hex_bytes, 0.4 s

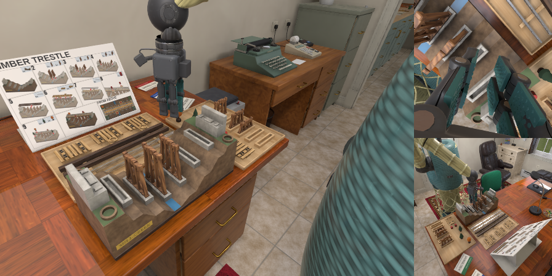R -83 304 563, -1 100 -1, 27 1 96, 24. Base. Camera 525, 3 58 81, 100 -4 0

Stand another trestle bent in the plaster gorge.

708CA17B77F57FD49BC8C800800800
